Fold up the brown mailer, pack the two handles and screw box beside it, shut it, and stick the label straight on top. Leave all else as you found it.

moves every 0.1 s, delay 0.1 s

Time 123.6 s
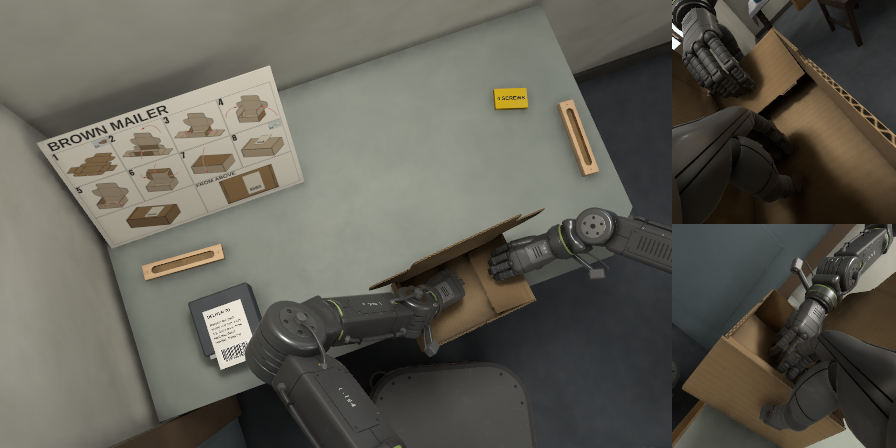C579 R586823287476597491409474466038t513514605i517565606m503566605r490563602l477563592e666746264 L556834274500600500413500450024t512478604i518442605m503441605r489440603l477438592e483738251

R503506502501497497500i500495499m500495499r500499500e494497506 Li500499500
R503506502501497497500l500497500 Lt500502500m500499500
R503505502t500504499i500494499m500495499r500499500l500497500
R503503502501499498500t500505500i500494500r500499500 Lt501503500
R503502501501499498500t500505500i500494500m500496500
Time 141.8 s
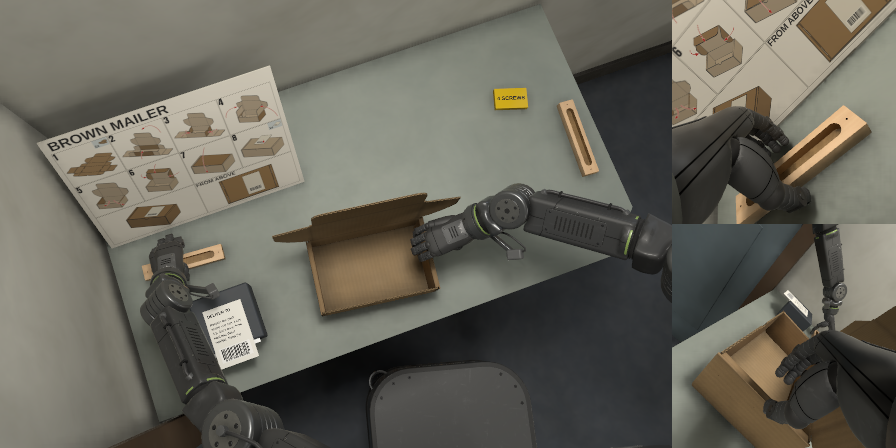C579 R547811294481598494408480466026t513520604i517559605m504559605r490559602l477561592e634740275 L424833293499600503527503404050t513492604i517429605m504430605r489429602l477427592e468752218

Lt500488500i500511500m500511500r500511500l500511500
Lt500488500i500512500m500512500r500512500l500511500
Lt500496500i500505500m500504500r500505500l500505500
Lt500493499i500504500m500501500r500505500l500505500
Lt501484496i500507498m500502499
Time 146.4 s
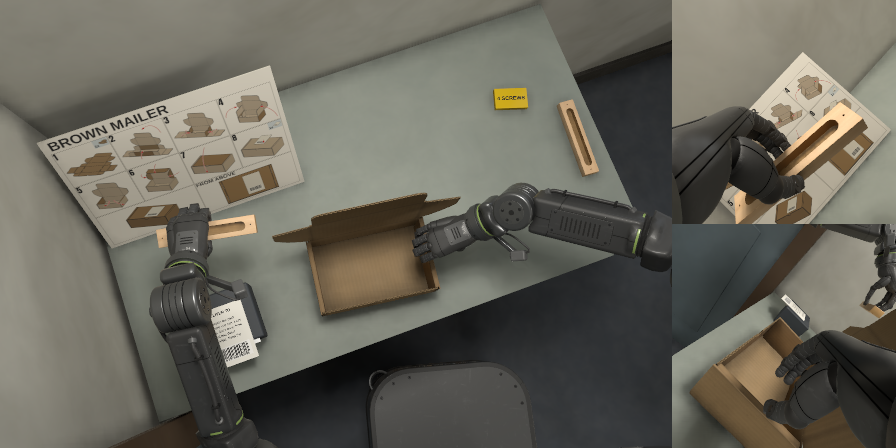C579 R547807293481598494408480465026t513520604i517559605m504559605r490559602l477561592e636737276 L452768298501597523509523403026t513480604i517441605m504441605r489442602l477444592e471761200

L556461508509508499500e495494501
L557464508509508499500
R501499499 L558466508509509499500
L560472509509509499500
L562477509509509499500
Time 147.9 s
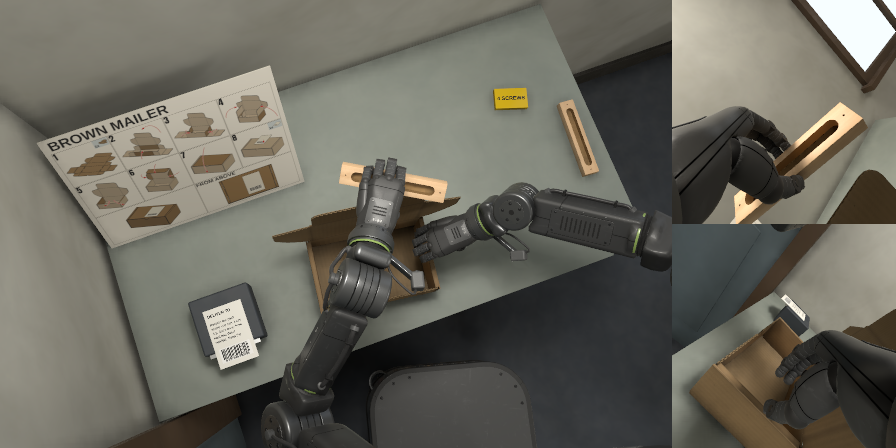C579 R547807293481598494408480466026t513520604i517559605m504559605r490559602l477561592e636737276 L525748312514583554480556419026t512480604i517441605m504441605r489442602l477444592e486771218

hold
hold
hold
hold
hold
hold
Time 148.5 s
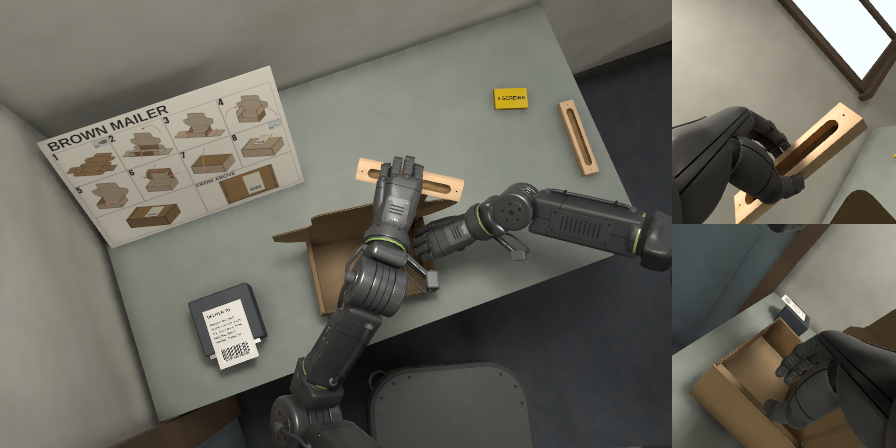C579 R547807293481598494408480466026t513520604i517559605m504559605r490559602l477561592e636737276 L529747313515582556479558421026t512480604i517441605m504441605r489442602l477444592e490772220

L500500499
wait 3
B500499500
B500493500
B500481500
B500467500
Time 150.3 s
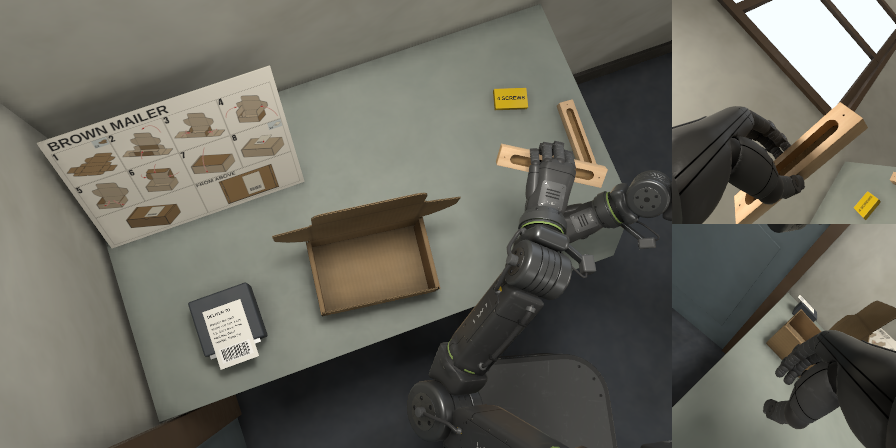C579 R606807299480598494408480466026t513520604i517559605m504559605r490559602l477561592e694737281 L588747318515582555478557421026t512480604i517441605m504441605r489442602l477444592e547772225

B502493500
B508490500
B516479501
B523467501
B529458501
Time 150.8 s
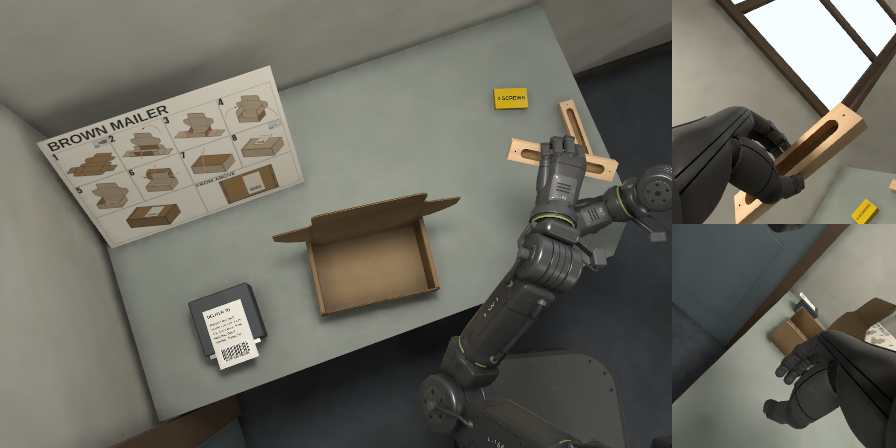C579 R609806303482598495408481466026t513520604i517559605m504559605r490559602l477561592e698737285 L591747322516582556479558421026t512480604i517441605m504441605r489442602l477444592e551772229

B534451500
B537447501
B538447501
B537449502
B534453501
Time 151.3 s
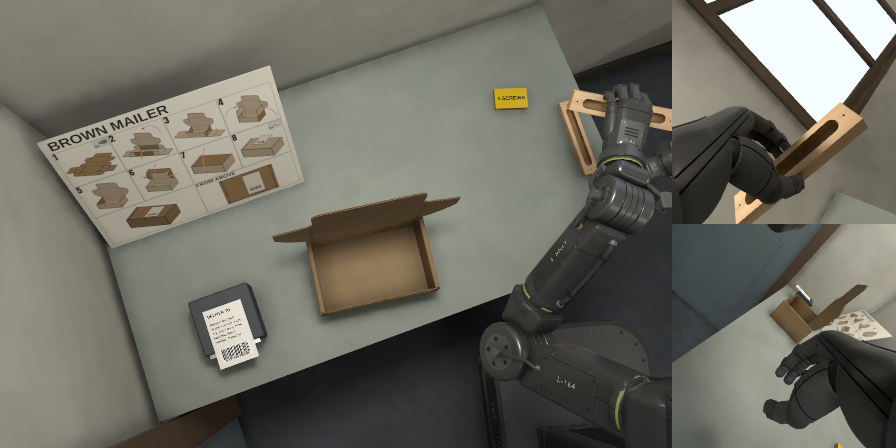C579 R635807324481598494408480466026t513520604i517559605m504559605r490559602l477561592e722737305 L617747343515582555478557421026t512480604i517441605m504441605r489442602l477444592e575772248

B529459501
B523467500
B516477500
B508488500
hold
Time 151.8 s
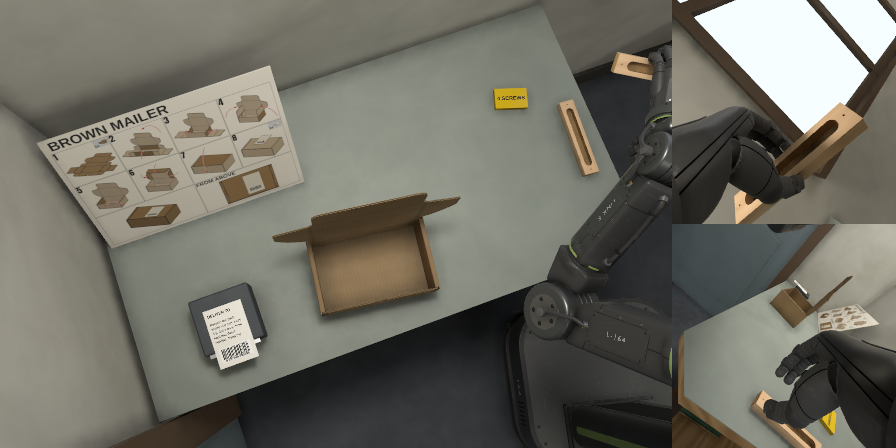C579 R653807338480598494408480465026t513520604i517559605m504559605r490559602l477561592e740737320 L634747357514582555478557421026t512480604i517441605m504441605r489442602l477444592e593772263

Lt501481494i500511497m500506498r500502500
hold
hold
Lt501479494i500512497r500504499
hold
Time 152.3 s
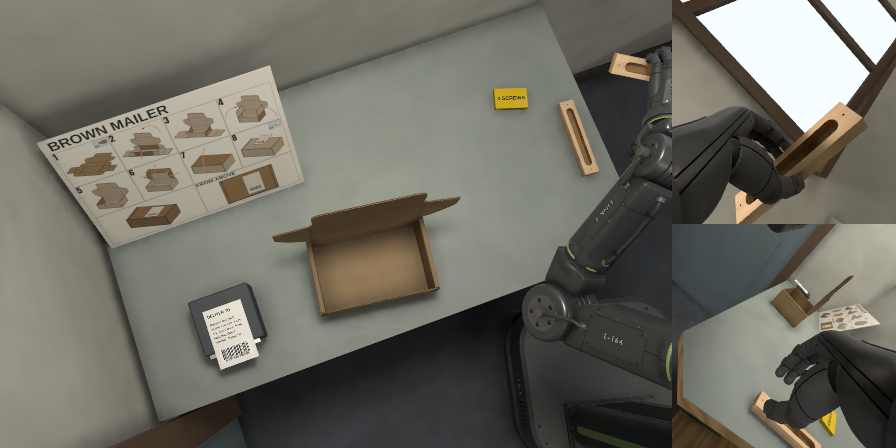C579 R652807338481598494408480465026t513520604i517559605m504559605r490559602l477561592e741737321 L633747357515582556479558421026t513480604i518441605m503441605r489441602l477444592e594772263

hold
hold
hold
hold
hold
L486508486498498500500
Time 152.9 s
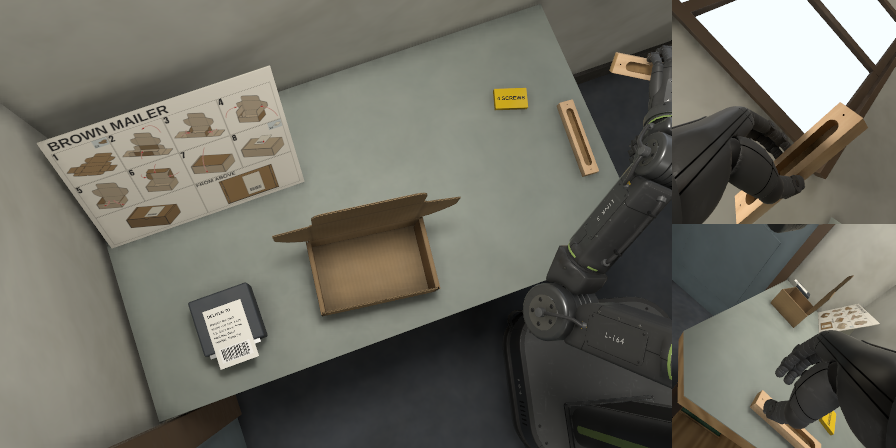C579 R652807338481598494408480465026t513520604i517559605m504559605r490559602l477561592e741737321 L633747357515582556479557421026t513480604i518441605m503441605r489442602l477444592e594772263

L470517472495496500500
L456524461493494500500
L452526457492494500500
L452527457492494501500
L452528458492494501500
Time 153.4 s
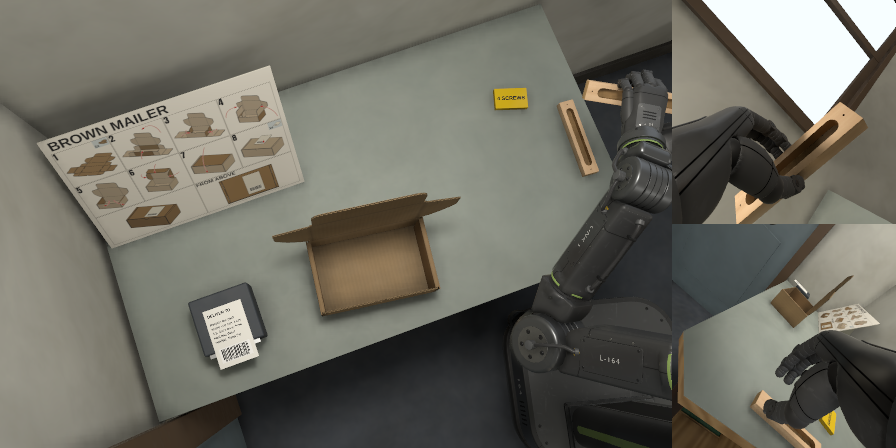C579 R652807338481598494408480465026t513520604i517559605m504559605r490559602l477561592e741737321 L620755345512586550484552416026t513480604i518441605m503441605r489442602l477444592e586771243

L452527458492494501500e490488439
L452527458492494501500
L452527457491493501500
L452527457491493501500
L451528457492493501500
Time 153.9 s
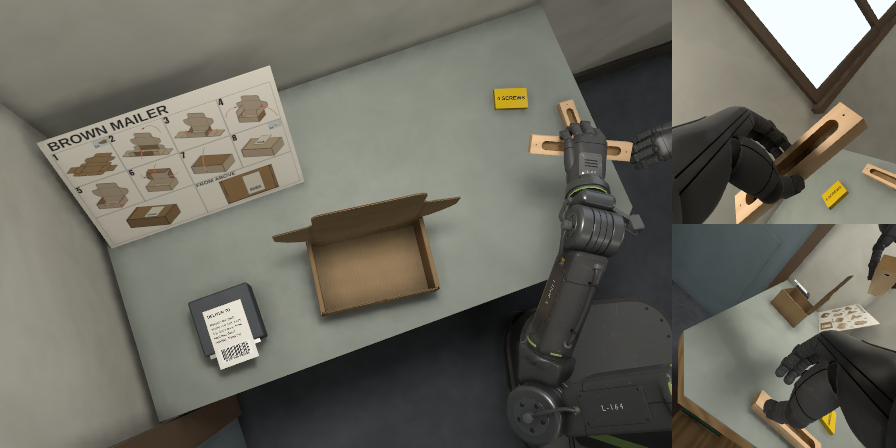C579 R652807338481598494408480465026t513520604i517559605m504559605r490559602l477561592e741737321 L602766330508590542490543410026t513480604i518441605m503441605r489442602l477444592e583767223

L451528457492494501500
L451528457492494501500
L451527457492493500500
L451528457491493500500
L450527458491493501500
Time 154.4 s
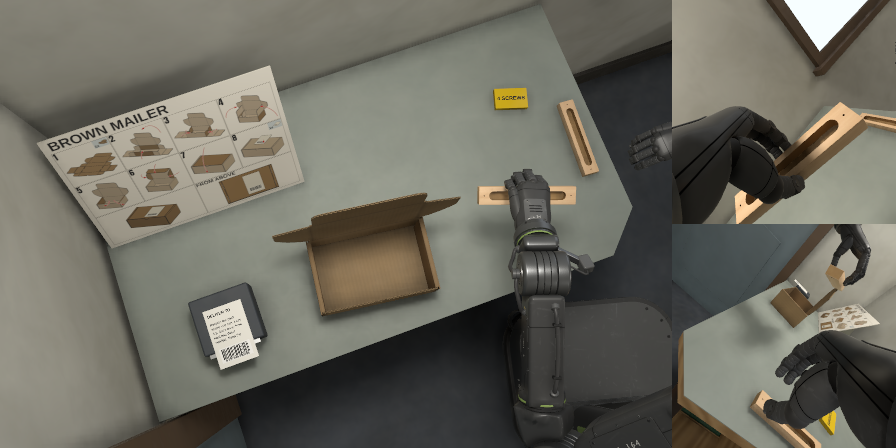C579 R652807338481598494408480465026t513520604i517559605m504559605r490559602l477561592e741737321 L582777312505594532498533405026t513480604i518441605m503441605r489442602l477444592e586759204

L450528459491493501500
L450528462492493501500
L448528468492493501500
L445527475492494501500
L441527485492494501500
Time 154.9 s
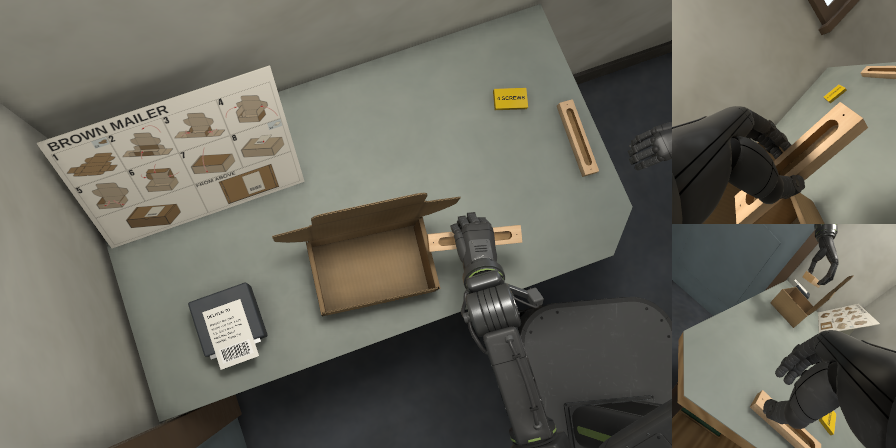C579 R652807338481598494408480465026t513520604i517559605m504559605r490559602l477561592e741737321 L561789296502598522507521403026t513480604i518441605m503441605r489442602l477444592e588754195

L439527493492494501500
L437527499492493501500
L436527501492493501500
L436527502492493501500
L439525502492494501500
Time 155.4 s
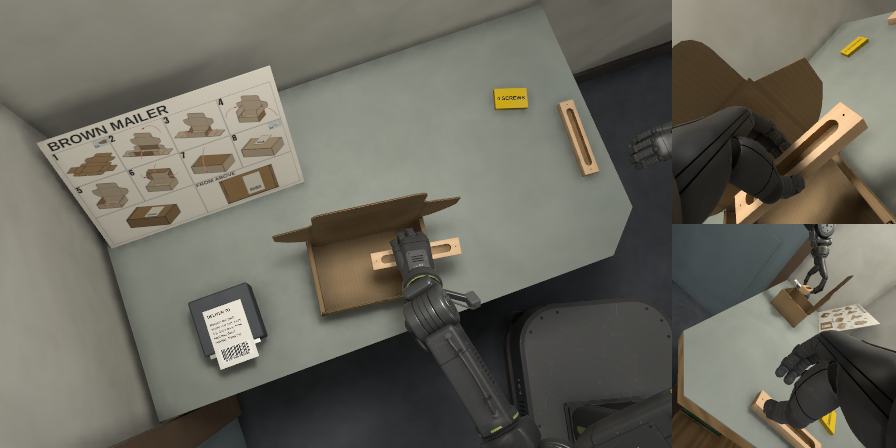C579 R652807338481598494408480465026t513520604i517559605m504559605r490559602l477561592e741737321 L536801292501599511515510402026t513480604i518441605m503441605r489442602l477444592e579752204

L457517502
L476508501497497501500
hold
hold
hold
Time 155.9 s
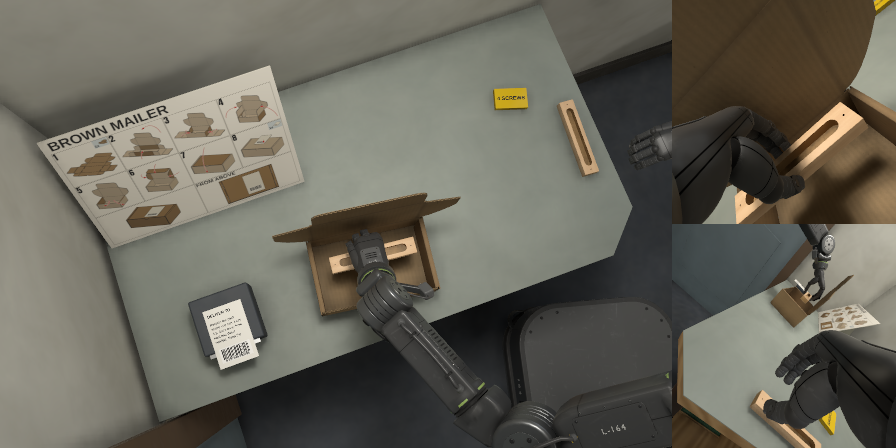C579 R652807338481598494408480465026t513520604i517559605m504559605r490559602l477561592e741737321 L519808293500600504521503402026t513480604i518441605m503441605r489442602l477444592e572751216

L501499499500500501500
L501509499
L500526498
L499542498
L500552498
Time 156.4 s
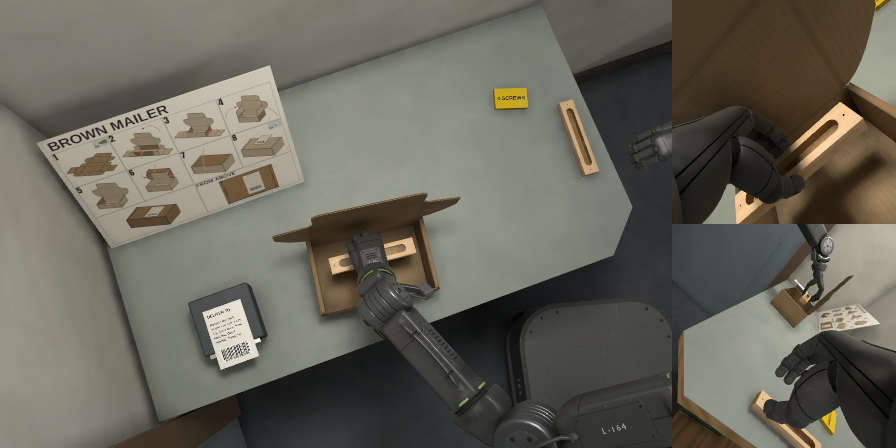C579 R652807338481598494408480465026t513520604i517559605m504559605r490559602l477561592e741737321 L519811292499600503521504402026t513480604i518441605m503441605r489442602l477444592e573752216

L501550499
L502543499
L502529500t501490498i499506499m500503499r501502500
L502516500t500499500i500501500m500501500r500501500
Lt500501500i500499500m500499500r500499500l500499500
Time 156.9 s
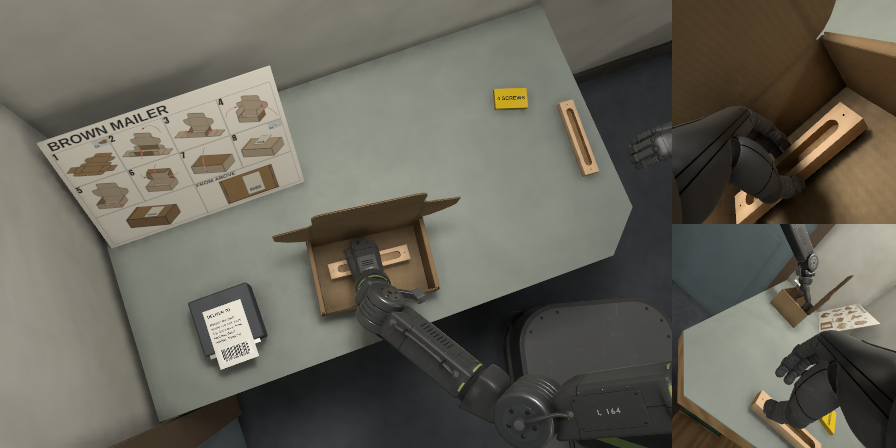C579 R652807338481598494408480465026t513520604i517559605m504559605r490559602l477561592e741737321 L518830292500600504521504402026t513480604i518441605m503441605r489442602l477444592e576761226

L501500499t500501500i500498500m500498500r500498500l500498500
Lt500501500i500498500m500497500r500497500l500497500
Lt500502500i500497500m500497500r500496500l500496500
Lt500507500i500494500m500494500r500492500l500489500
Lt500506500i500495500r500494500
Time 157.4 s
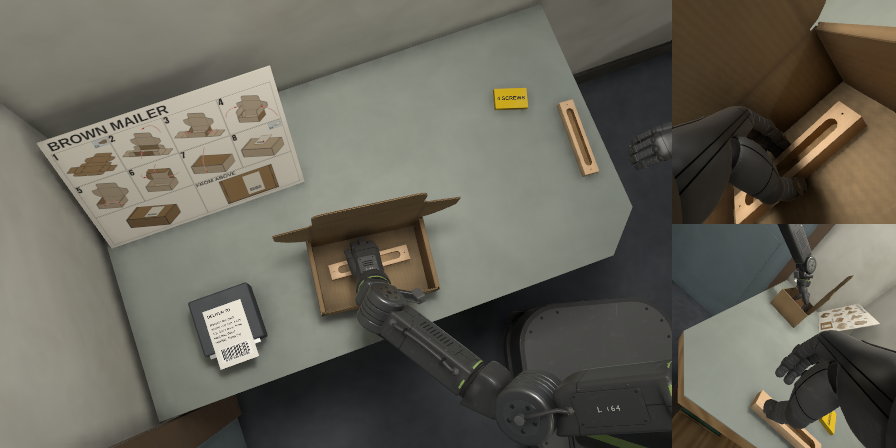C579 R652807338481598494408480465026t513520604i517559605m504559605r490559602l477561592e741737321 L518832292499600503521504402033t513483605i518438605m503438605r489438603l477440592e577761227

Lt500504500l500493500
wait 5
L500498499
hold
hold
L501498499
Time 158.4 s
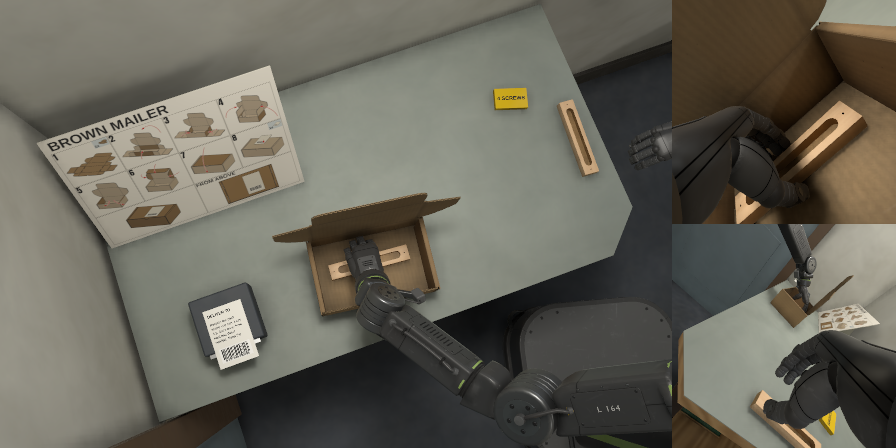C579 R652807338481598494408480465026t513520604i517559605m504559605r490559602l477561592e741737321 L518832292499600503521504402043t513488605i518433605m503433605r489433603l476431592e577761227

hold
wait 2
L501484499
L503469500t500502500i500498500m500498500r500498500l501498500
L512456500500503500500t500504500i500496500m500496500r500496500l501496500
L524452500500508500500
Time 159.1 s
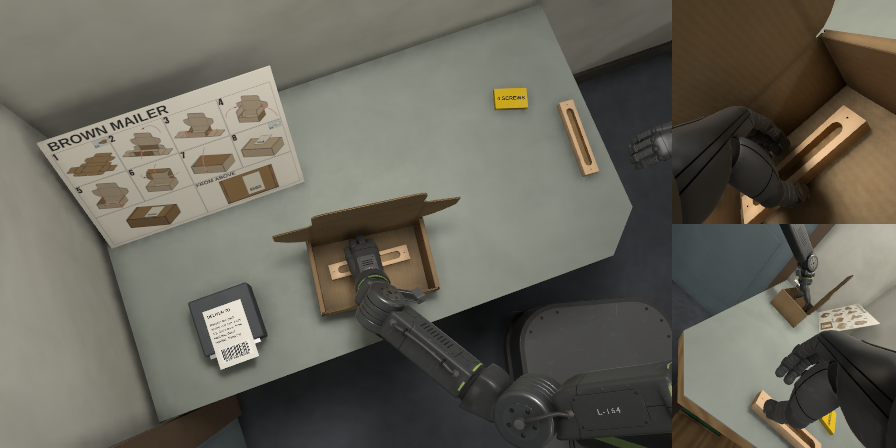C579 R652807338481598494408480465026t513520604i517559605m504559605r490559602l477561592e741737321 L518828292499600503521504402043t513489605i518433605m503433605r489432603l477431592e576760224

L538458500500513500500
L550467501500518499500
L560475501500520499500e506490472
L566479501500521499500
L569479501500521499500
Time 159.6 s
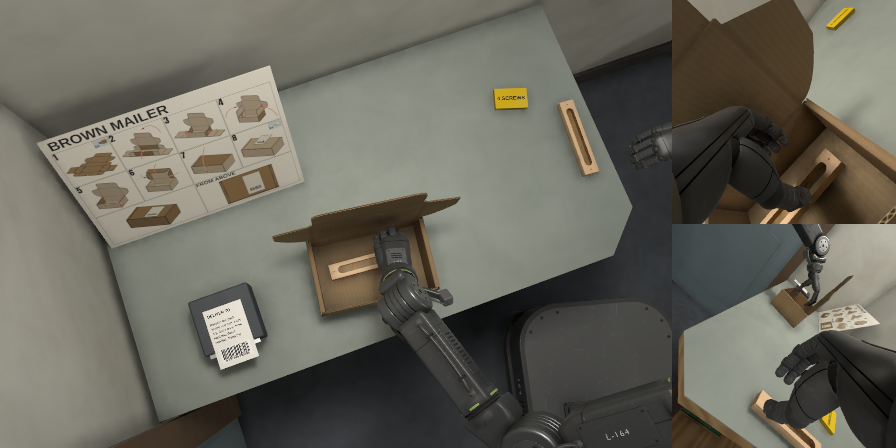C579 R652807338481598494408480465026t513520604i517559605m504559605r490559602l477561592e741737321 L533812293499600503504503400050t513492605i518430605m503430605r489429603l477427592e576754211

L570480501500521499500
L569480503500522499500
L568482505500522499500
L564487513501522499500
L561493520501521499500
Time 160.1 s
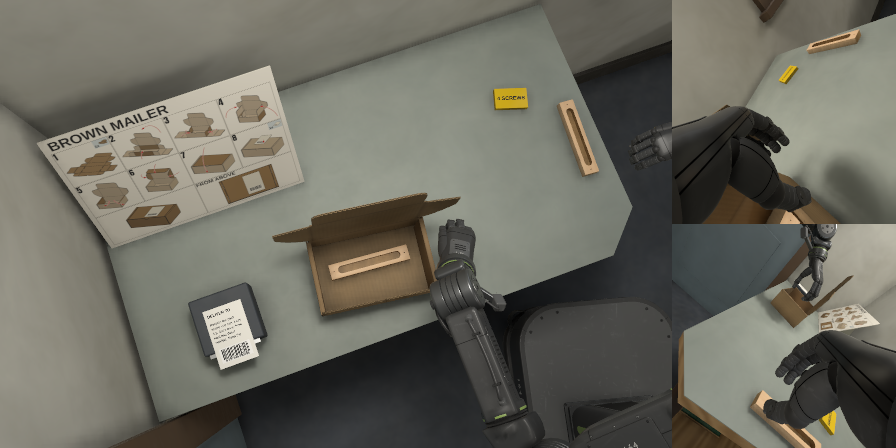C579 R652807338481598494408480465026t513520604i517559605m504559605r490559602l477561592e741737321 L561804294500600503474503403050t513492605i518430605m503430605r489429603l477427592e579751203

L556500532500521499500
L553506540500521499500
L550510546500522499500
L548512549501521499500
L547513551501521500500
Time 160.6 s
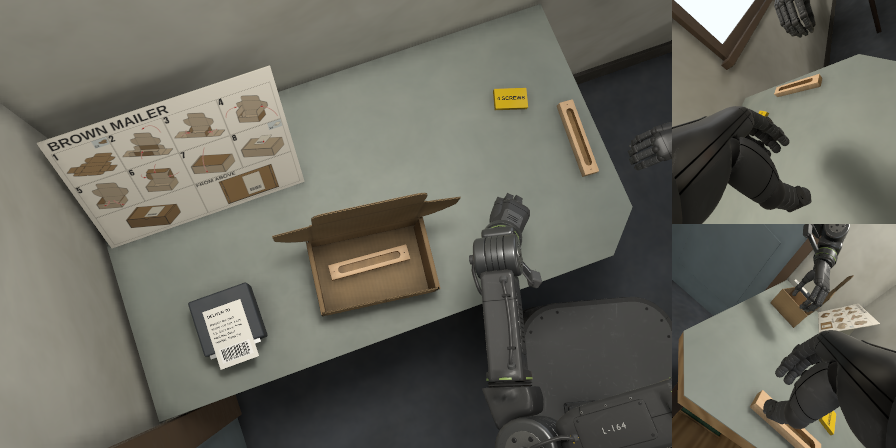C579 R652807338481598494408480465026t513520604i517559605m504559605r490559602l477561592e741737321 L583805307502600502447503415050t513492605i518430605m503430605r489429603l477427592e573752215

L547513551501521500500
L547513551501521500500
L547512552501521500500
L548512552501522500500
L549512553501522500500
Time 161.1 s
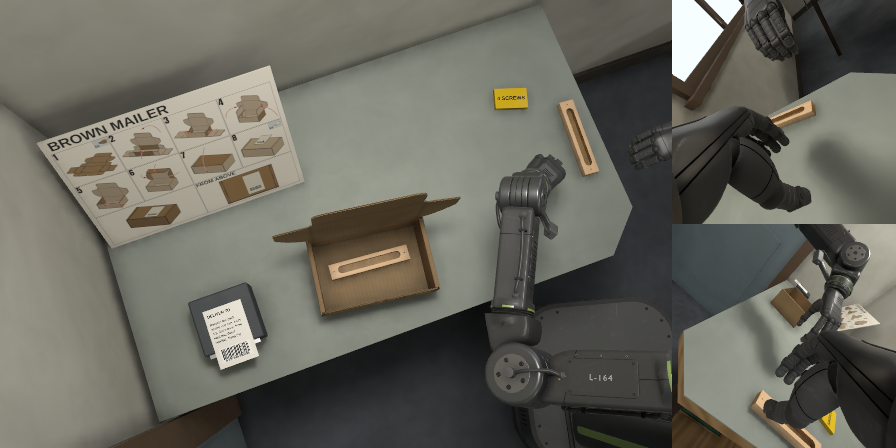C579 R652807338481598494408480465026t513520604i517559605m504559605r490559602l477561592e741737321 L602811328503600501424503435050t513492605i518430605m503430605r489429603l477427592e575760241

L549512552501522500500
L549512552501521500500
L549512551501521500500e542498572
L546511548501520500500e543490569
L532507534501514501500
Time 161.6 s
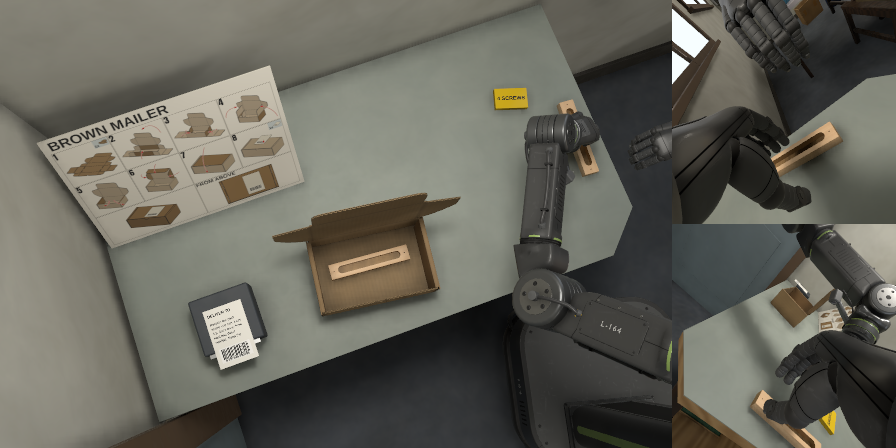C579 R652807338481598494408480465026t513520604i517559605m504559605r490559602l477561592e741737321 L621817350504600501408504461050t513492605i518430605m503430605r489429603l477427592e590766270

L518502518
hold
hold
hold
hold
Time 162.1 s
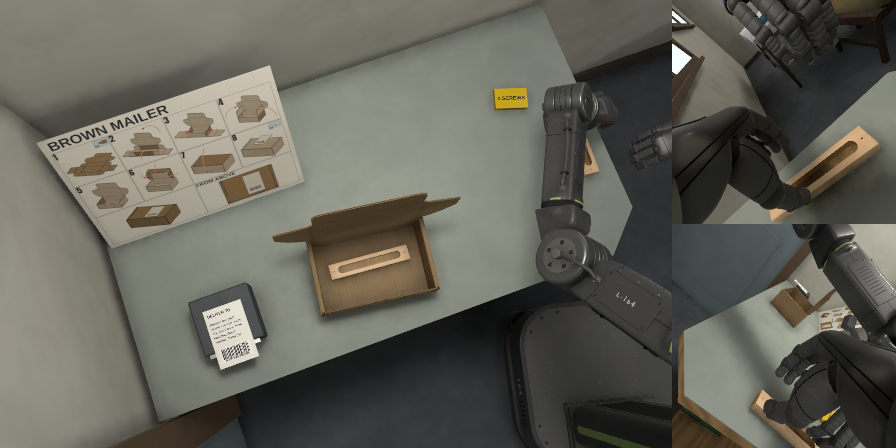C579 R652807338481598494408480465026t513520604i517559605m504559605r490559602l477561592e741737321 L629819359503600501404503473050t513492605i518430605m503430605r489429603l477427592e597764282

L502517499500501500500
L503533499
L504540498
L503534498
L502521498
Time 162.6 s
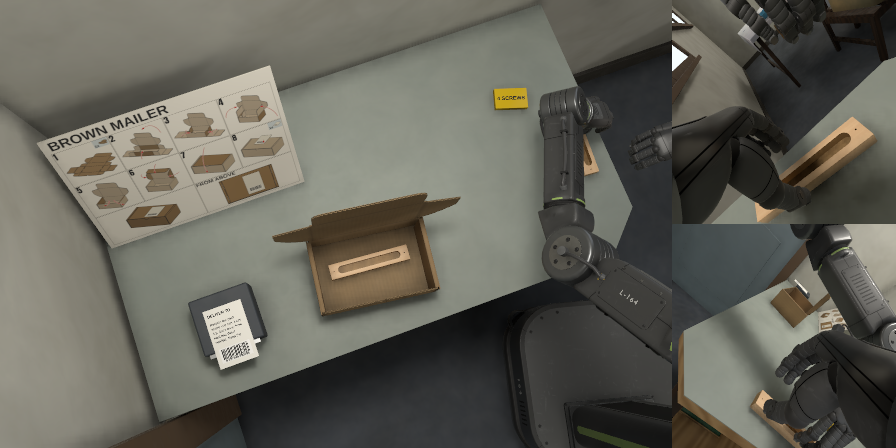C579 R652807338481598494408480465026t513520604i517559605m504559605r490559602l477561592e741737321 L630827359503600501404503473050t513492605i518430605m503430605r489429603l477427592e601765284

L501510498
L500503499
Lt500497500i500503500m500503500r500503500l500501500
Lt500491500i500508500m500508500r500508500l500507500
Lt500488500i500512500m500512500r500512500l500510499
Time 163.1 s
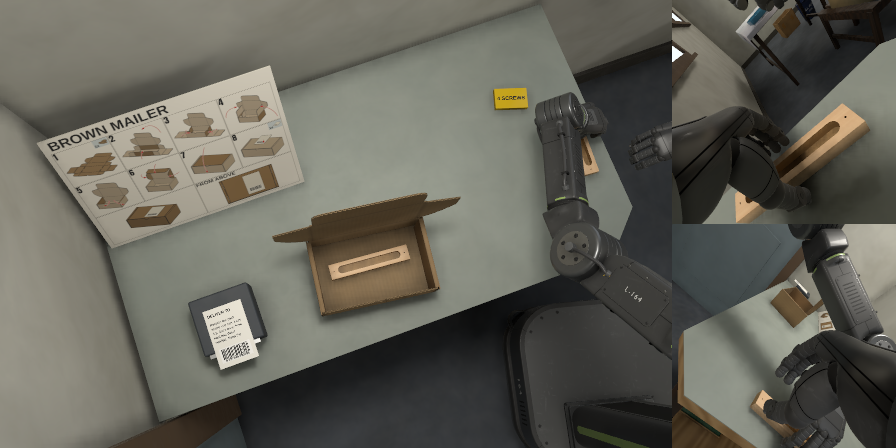C579 R652807338481598494408480465026t513520604i517559605m504559605r490559602l477561592e741737321 L630833359503600501404503473049t513492605i518430605m503430605r489430603l477428592e604765285

Lt500489500i500511500m500511500r500511500l500509499
Lt500497499i500502500m500501500r501506500l500506500
Lt501488497i500505498m500502499r501504500l500506500
Lt502478493i500510497m500504498r500504499
Lt502475492i500514496m500506498r500506498
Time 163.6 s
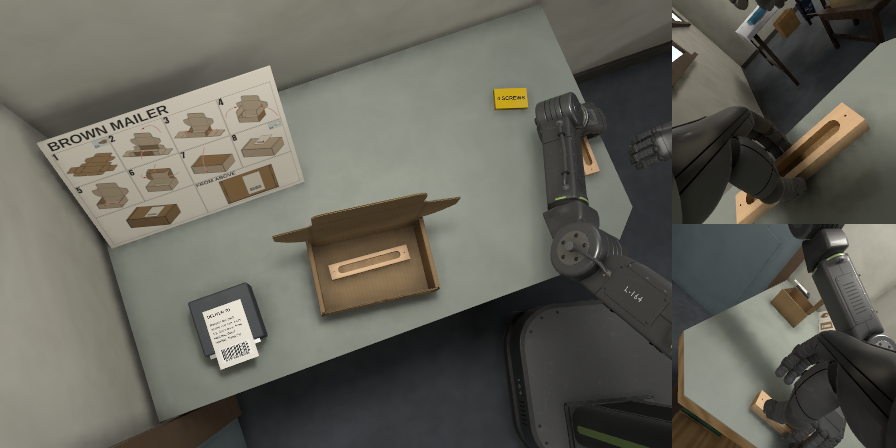C579 R652807338481598494408480465026t513520604i517559605m504559605r490559602l477561592e741737321 L630833359503600501404503473028t513481604i518441605m503440605r490442603l477441592e604765285

Lm500506498
Lt501476492i499515496m500507498l500501500
hold
hold
hold
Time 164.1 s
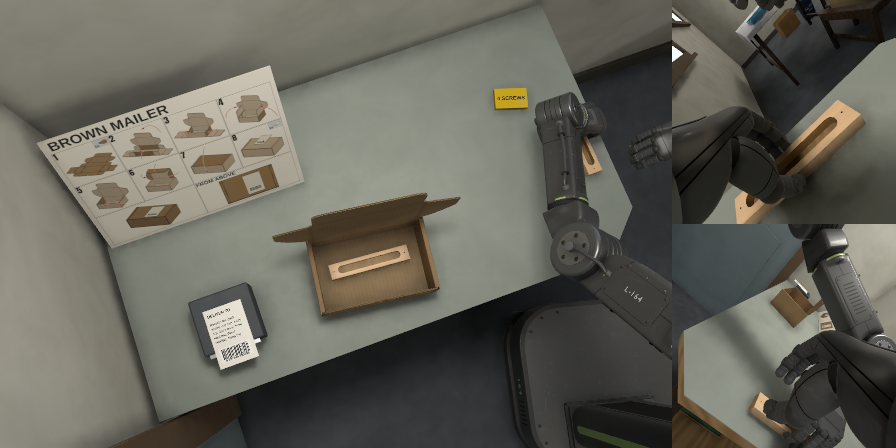C579 R652807338481598494408480465026t513520604i517559605m504559605r490559602l477561592e741737321 L630833359503600501404503473026t514480604i517441605m503442604r489443602l477444592e604765285

L485492483500493500500
L470486466500486500500
L457481452500480500500t499477492i500514496m501505499r501503499
L454478447500479499500
L453478446500478499500
